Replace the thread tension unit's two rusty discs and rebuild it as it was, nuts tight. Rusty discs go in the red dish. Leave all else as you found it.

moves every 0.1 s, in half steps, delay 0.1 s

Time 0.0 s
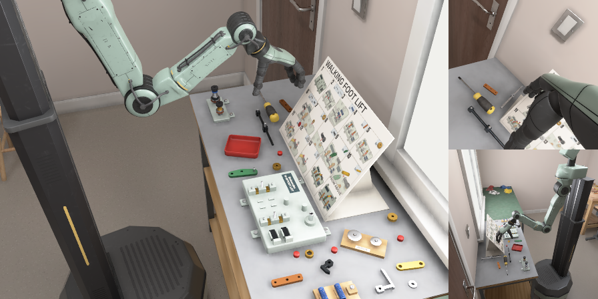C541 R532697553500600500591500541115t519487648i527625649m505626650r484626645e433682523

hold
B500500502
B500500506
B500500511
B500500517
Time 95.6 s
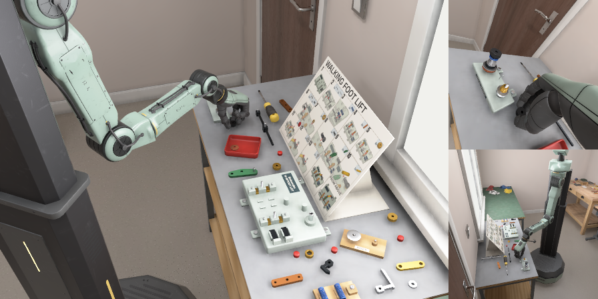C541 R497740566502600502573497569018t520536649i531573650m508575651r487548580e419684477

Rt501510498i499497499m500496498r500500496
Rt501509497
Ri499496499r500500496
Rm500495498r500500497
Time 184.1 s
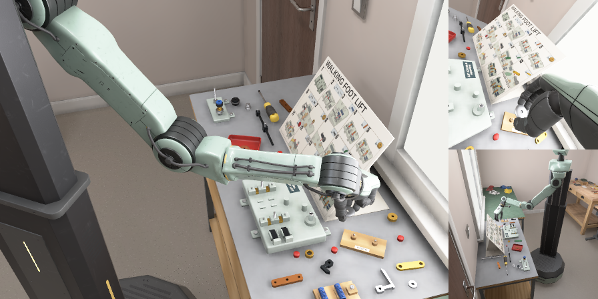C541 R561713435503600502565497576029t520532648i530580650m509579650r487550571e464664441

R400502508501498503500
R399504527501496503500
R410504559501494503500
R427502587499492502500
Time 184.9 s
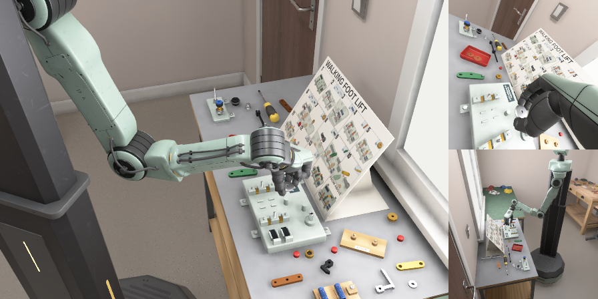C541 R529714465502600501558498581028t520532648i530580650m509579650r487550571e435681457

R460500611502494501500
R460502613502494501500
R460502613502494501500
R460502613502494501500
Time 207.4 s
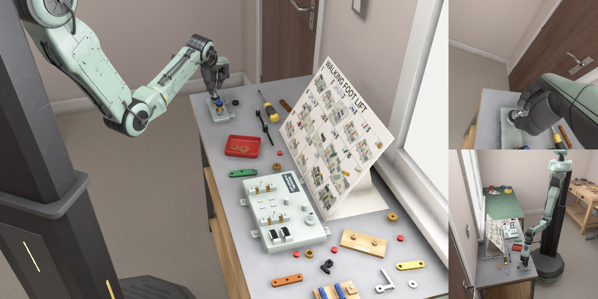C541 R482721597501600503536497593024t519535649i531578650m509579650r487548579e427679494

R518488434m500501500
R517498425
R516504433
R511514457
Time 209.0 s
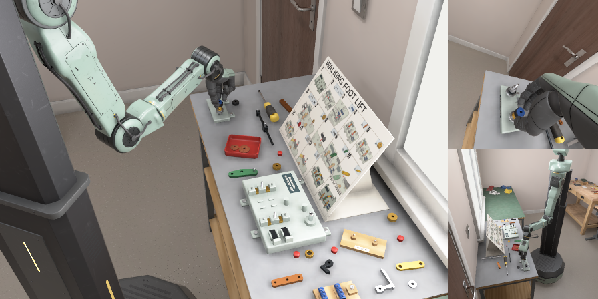C541 R486727579501600502536498593024t520536648i531580650m509578649r487548579e423682484

R500500500t500502500m500499500r500500499
Rt500504499i500498499m500498499r500500496
Rm500497499
Rt500498500i500498500m500498500r500500502
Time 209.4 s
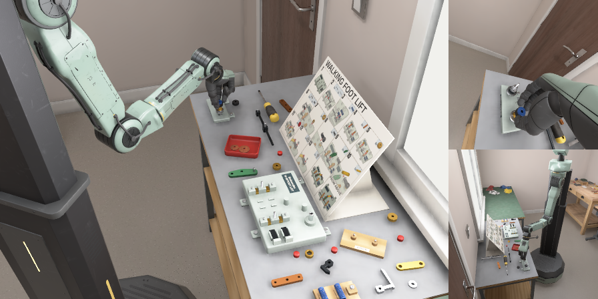C541 R486727579501600502536498593021t520537648i531578649m508576649r487548577e423682483

Ri500497501m500497501
Rm500501501
Ri500496500m500502500
Rt500499501i500494500
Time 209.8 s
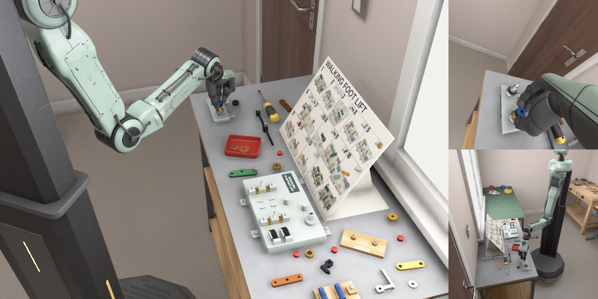C541 R486727579501600502536498593022t520535648i531575650m508576650r487548580e423682483

Ri500494500
Rt500501500i500499499m500498500
Rt500505498i499498498m500497499r500500497
Rr500500496
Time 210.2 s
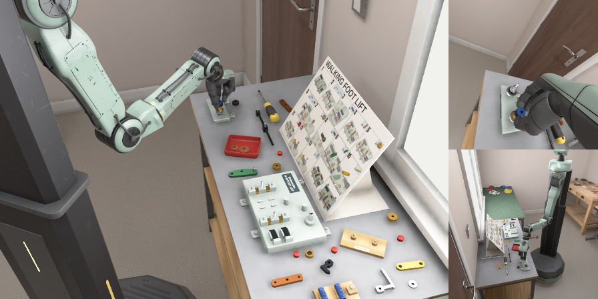C541 R486727579501600502536498593020t520535648i531574650m508575650r487548579e423682484

Rt500504499i500497499m500497499
Rt500502500m500498500r500500496
Rr500501497
hold
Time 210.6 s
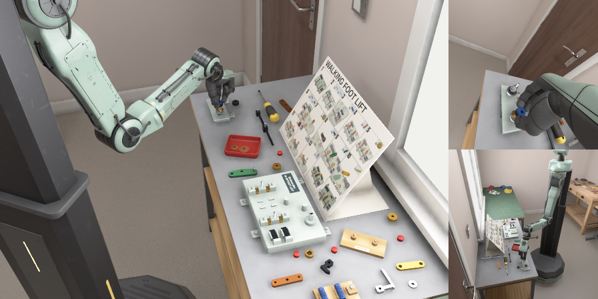C541 R486727579501600502536498593019t520536648i531573650m508575650r487549574e423682483

hold
R500484500
R499470502
R498460510
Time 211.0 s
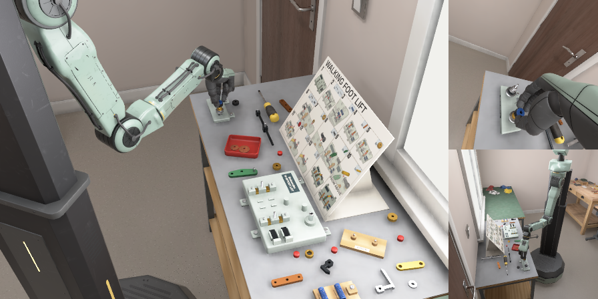C541 R486724579501600502536497593015t520538648i531571649m508573649r487549573e424682484

R495460524t500501500
R490474548t500499501i500501501m500500501r500499506
R491492539t500502501i500498501m500496501
R496500516t500503501i500497501
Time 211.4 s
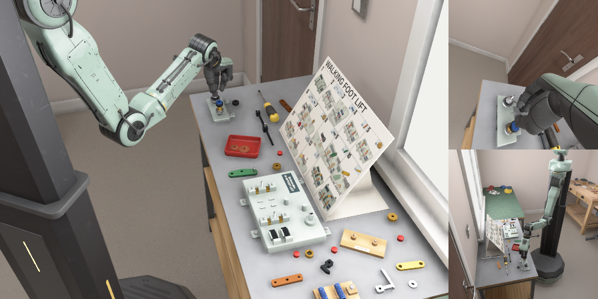C541 R484719586501600502536498593015t520538649i531571650m508573650r487548578e426680489

Rt500505500i500495500m500494500
Rt500506500i500494500m500494500
Rt500506500i500494500m500494500
Rt499500500i500503500m500503500
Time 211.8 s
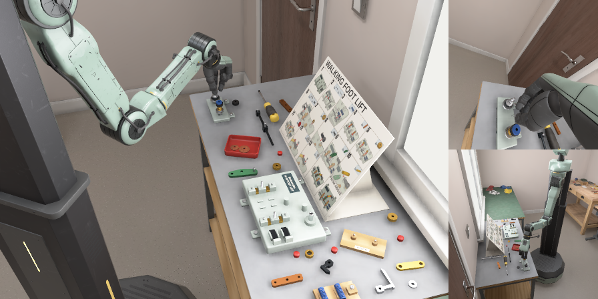C541 R484718586501600502536498593002t520544649i531565650m508565650r487548579e426680489

R501500492t500494500i500509500m500508500
R504500478t500490500i500513500m500512500
R507500466t500490500i500512500m500511500
R508500462i500507500
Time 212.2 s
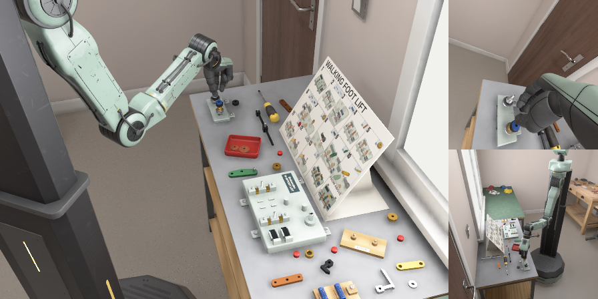C541 R485718582501600502536497593021t520536649i531576650m508576650r487548579e425681486

R507508472
R503514486
R500512494t500499500
hold
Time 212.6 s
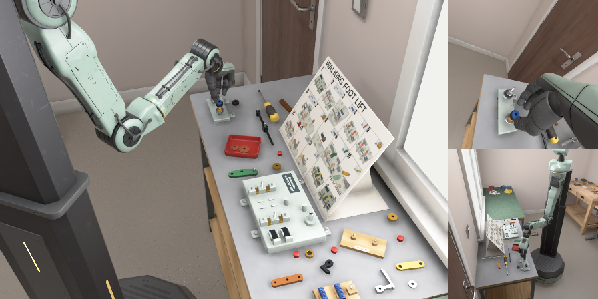C541 R486721578501600502536497593027t519533649i531579650m508580650r487548579e424682484

R500500500
hold
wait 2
R500512504
R500524504t500502500i500497500m500497500
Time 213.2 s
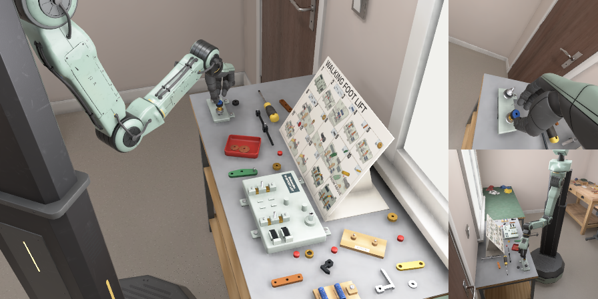C541 R486722579501600502536498593028t519533649i531579650m508580650r487548579e424682484

R499528502t500504499m500498499
R499526502t500506499i499497499m500497499r500500497
R500514500t500501500i500499500m500499500r500500501
Rr500500501
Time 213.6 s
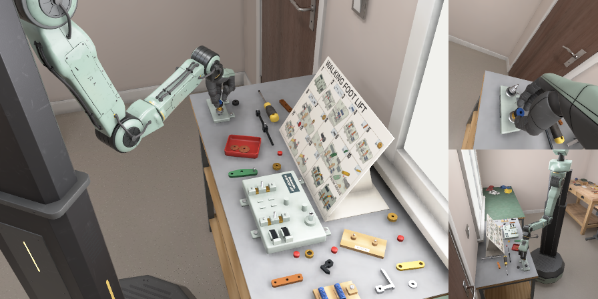C541 R486727579501600502536498593020t520537648i530576650m508577649r487548578e423682484

R500500500
Rt500500501i500498500m500498500
Rt500504500i500495500m500495500
Rt500505500i500494500m500495500
Rt500503500i500494500m500495500
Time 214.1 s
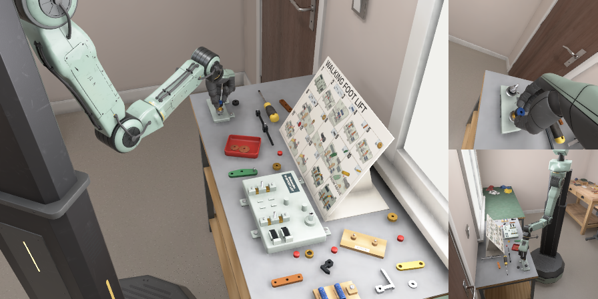C541 R486727579501600502536498593017t519537649i531573651m508574650r487548580e423682484

Rt500504499i499498499m500499499
Rt501507498i499498498m500498498r500500497
Rr500500496
Rt501508498i500496499m500496499
R500500500r500500497
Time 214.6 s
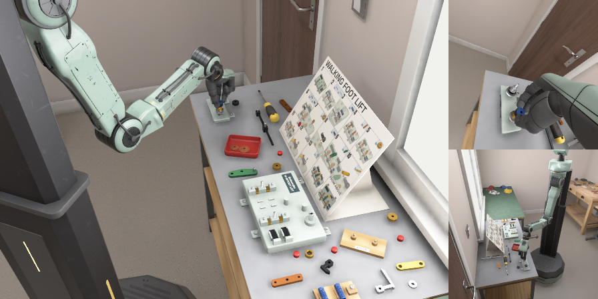C541 R486727579501600502536498593015t520539649i531572650m508573649r487549577e423682484

Rt500506499r500500497
hold
Rr500501497
R500500500
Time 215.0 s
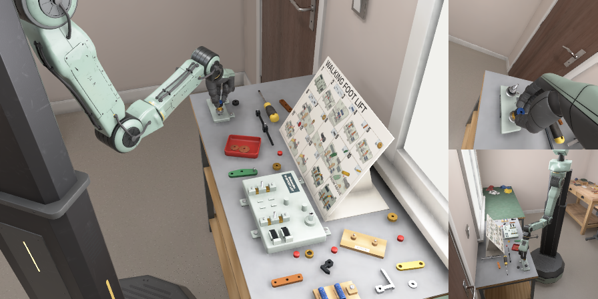C541 R486726579501600502536497593013t520539649i531571650m509572650r487549573e423682484

hold
R500500500
R500498500
hold
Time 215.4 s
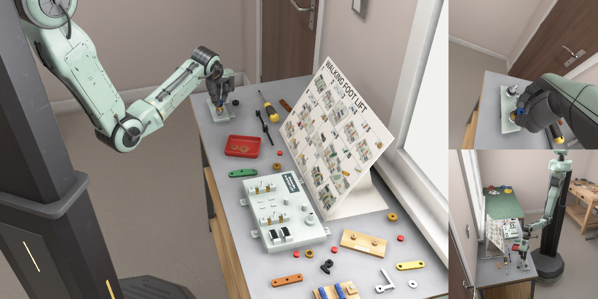C541 R486726579501600502536498593013t519540649i531571650m509572650r487550572e423682484

R500498500
R500496500
R500494500
R500490500
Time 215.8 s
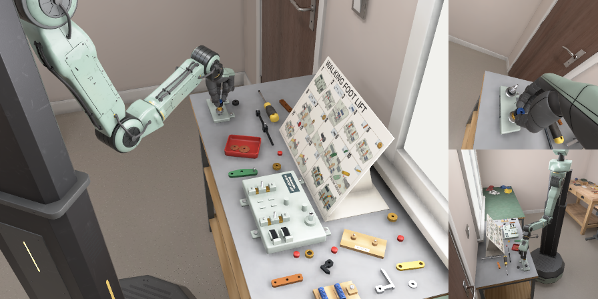C541 R486725579501600502536498593013t519540649i531571650m509572650r487550572e423682484

R500488500
R500492500
hold
hold
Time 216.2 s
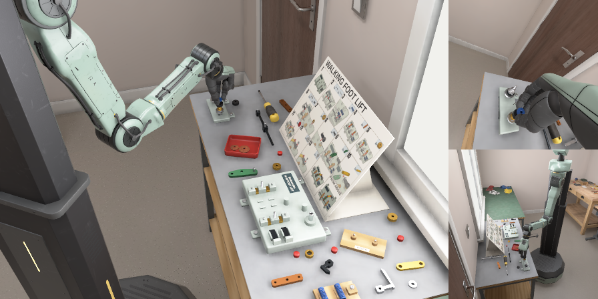C541 R486724579501600502536498593013t519540649i531571650m509572650r487550572e424682484

R499482504
R497468512
R492472536
R485486559
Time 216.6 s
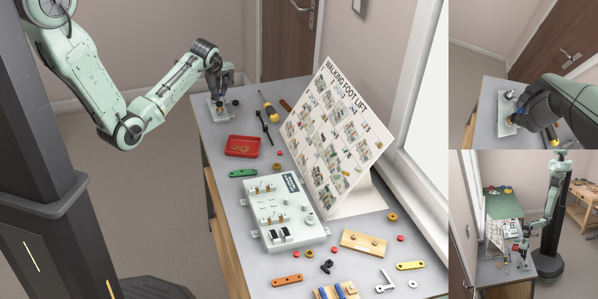C541 R485719582501600502536497593013t519540649i531571650m509572650r487550572e425681487

R484494573
R484500573
R488508551
R494516526
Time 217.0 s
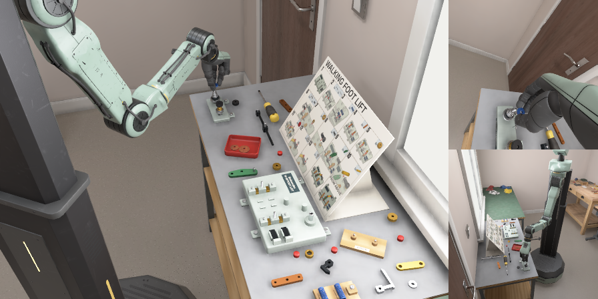C541 R482719597501600502536498593013t519540649i531571650m509572650r487550572e428678496

R497512507
R499504502
R500500500502502501500
hold
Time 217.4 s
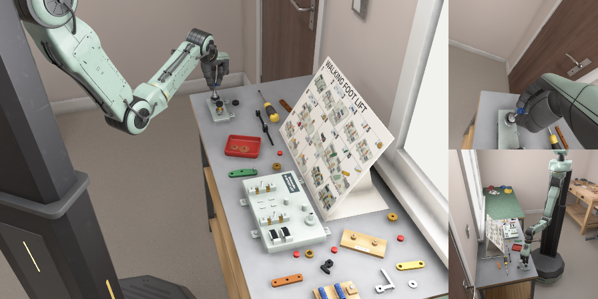C541 R482721598501600502537497593013t519540649i531571650m509572650r487550572e428678496

hold
hold
R499504497
R497508497500498500500
R499510497
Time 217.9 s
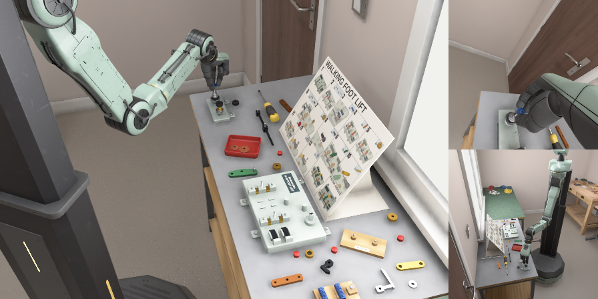C541 R482722598501600503536497593013t519540649i531571650m509572650r487550572e428678496

R500508500
R500508500
R500508500
hold
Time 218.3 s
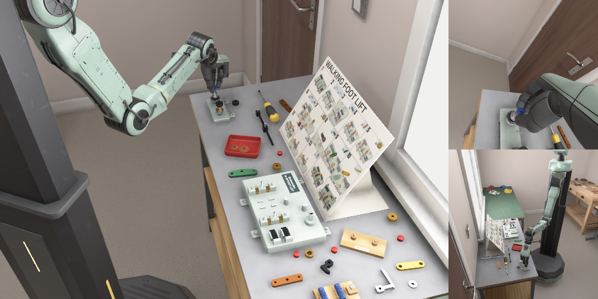C541 R482723598501600503536497593013t519540649i531571650m509572650r487550572e428678495

hold
Rt501505499r500501499
hold
hold
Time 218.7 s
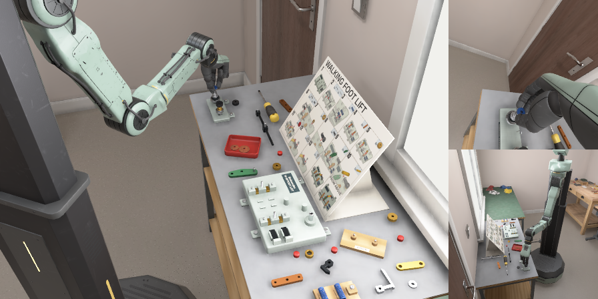C541 R482723598501600503536497593012t520540649i531571650m509572650r487550571e428678495

R498510499
R498516499t501504499
R498518499t500501500i500499500m500499500
R500512500t500499500i500501500m500499500
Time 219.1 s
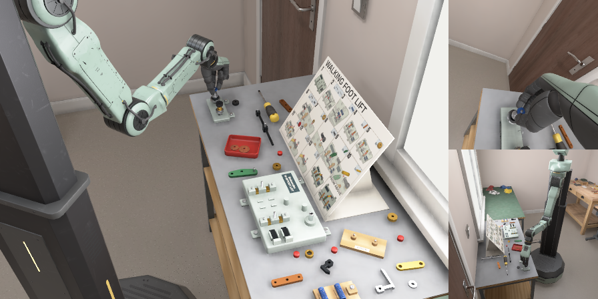C541 R482726598501600503536497593013t520540649i532572650m509572650r487550571e427678495

Rt500499500m500501500
R498500499t500498500
Ri500501500m500501499
Rt500496500i500503500m500503499
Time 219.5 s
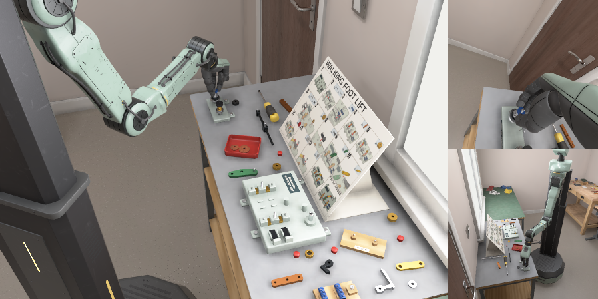C541 R482727597501600503536497593016t519538649i532573650m509574650r487550571e427678495

Rt500494500i499508500m500506499r500499503
R500496500m500507500r500498506
R500480500i499504500m500504500r500499506
R506466500t500499500i500499500m500500501r500499505
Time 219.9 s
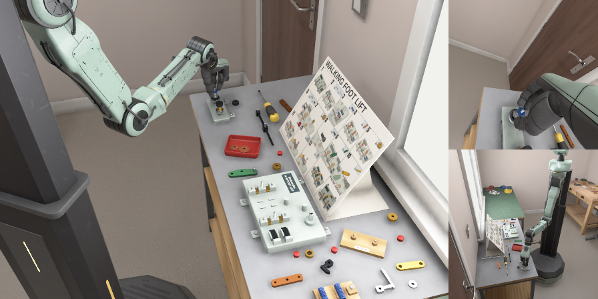C541 R482725597501600503536497593029t519533649i531580650m509581650r487549576e427678495

R522460500501494498500t500498500i500501500m499500500r500500503
R543466500500488500500r500500502
R569482499500482500500m500501500
R582500498500480500500r500500501
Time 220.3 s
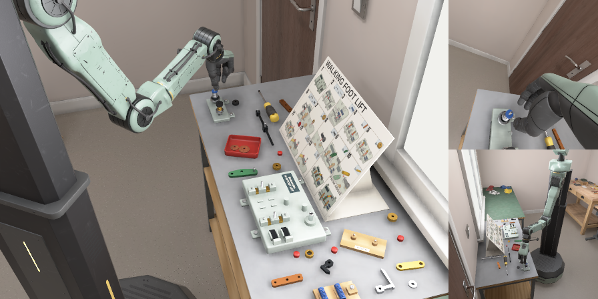C541 R491718597501600503528497596031t519531649i531581650m508581650r487549579e434676499

R568522497500484500500
R542542497500490500500
R518556498
R502560501
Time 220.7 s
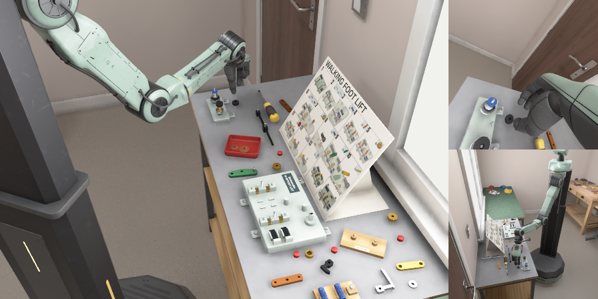C541 R501727597500600503520497598031t519531649i531581650m508581650r487549580e441672502

R499550502501500498500
R500536500
R500518500500500500500
hold
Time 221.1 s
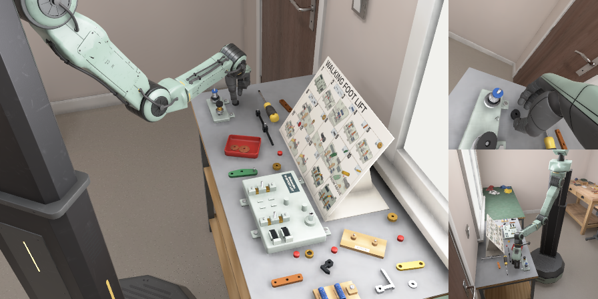C541 R501735597500600503520497598031t519531649i531581650m508581650r487549580e441672502

hold
hold
hold
R500502500
R499512502
